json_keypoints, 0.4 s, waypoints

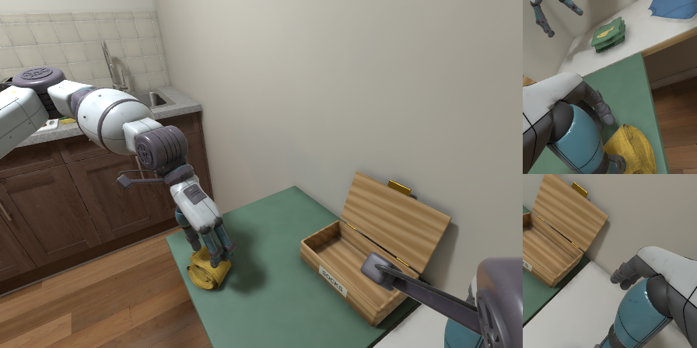R 655 -448 1006, 0 0 -100, 100 0 0, 119, tips 21 -14 152, 30 130 154, 6 130 155. L 569 -4 899, 0 -4 -100, -17 98 -4, 50, tips 22 -23 153, 30 -93 155, 6 -93 155. Camera 395 -413 1352, 55 65 -51, 75 -66 -3
{"right": {"points": [654.8, -448.1, 1126.4, 585.4, -448.0, 1006.3, 724.4, -448.0, 1006.4], "thumb": [21.3, -13.6, 151.9], "index": [30.0, 129.6, 153.6], "middle": [5.7, 130.3, 154.5]}, "left": {"points": [568.6, 0.4, 1018.5, 563.1, 30.6, 897.3, 575.1, -38.6, 899.8], "thumb": [21.7, -22.6, 153.4], "index": [30.0, -93.3, 154.6], "middle": [5.7, -93.2, 154.6]}}

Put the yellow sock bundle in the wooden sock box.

{"right": {"points": [655.1, -448.3, 1126.0, 585.7, -448.3, 1006.0, 724.7, -448.3, 1006.0]}, "left": {"points": [569.3, 1.6, 1013.4, 562.9, 30.3, 892.1, 577.4, -36.8, 894.9], "thumb": [21.6, -24.6, 153.4], "index": [30.0, -91.3, 154.6], "middle": [5.7, -91.1, 154.6]}}
